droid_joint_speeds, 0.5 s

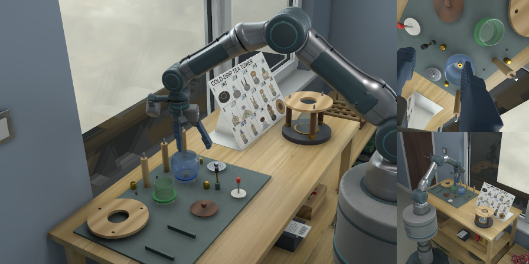R joints -12 45 78 -1 57 75, 672 133 172, 0 -1 -100, 89 45 0, 80. Torso joints 205. Base. Camera -190 1222 946, 52 -72 -46, -82 -57 -4

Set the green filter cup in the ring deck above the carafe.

[-0.25, 0.42, -0.66, 0.02, 0.23, 0.15, 0.11, 0.000, 0.000, 0.000, 0.000]
